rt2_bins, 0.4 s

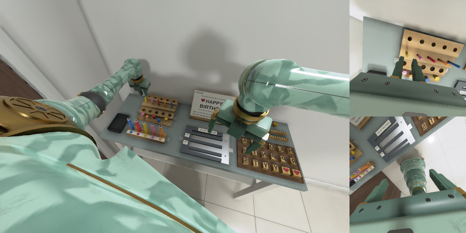R 348 26 1130, 0 0 -100, 0 -100 0, 110. L 483 566 926, 17 6 -98, 36 -93 1, 22. Base. Camera 94 45 1488, 50 36 -79, 59 -81 0

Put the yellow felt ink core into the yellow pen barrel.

0 128 128 128 128 128 128 0 132 132 121 128 129 128 205 128 128 128
